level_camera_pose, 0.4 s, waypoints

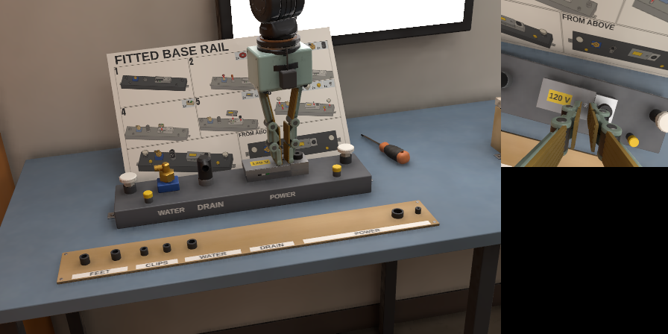R 35 577 1222, -1 100 0, 96 1 29, 13. Base. Camera 677, -3 45 89, 100 6 0
R509644556499600500596501529013 B500500500

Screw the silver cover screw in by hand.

R509644556499600500595501530000
